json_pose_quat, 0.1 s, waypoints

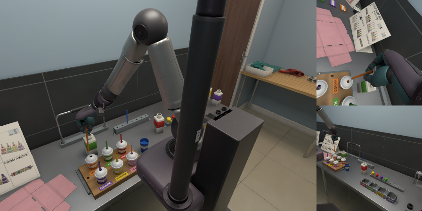R 451 234 272, 4 5 -100, 57 82 6, 0, tips 16 37 125, 16 55 125, 7 45 63, -10 43 56, -22 42 51. Base. Camera -253 426 828, 64 -57 -52, -64 -77 5
{"arm": {"position": [0.451, 0.234, 0.272], "rotation": [0.010, 0.302, 0.953, 0.028], "gripper": 0.000, "thumb": [0.016, 0.037, 0.125], "index": [0.016, 0.055, 0.125], "middle": [0.007, 0.045, 0.063], "ring": [-0.010, 0.043, 0.056], "little": [-0.022, 0.042, 0.051]}, "base": [0.000, 0.000, 0.000]}

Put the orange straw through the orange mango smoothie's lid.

{"arm": {"position": [0.452, 0.235, 0.250], "rotation": [-0.004, 0.302, 0.953, -0.006], "thumb": [0.016, 0.044, 0.122], "index": [0.017, 0.047, 0.122], "ring": [-0.010, 0.044, 0.056]}, "base": [0.000, 0.001, 0.000]}
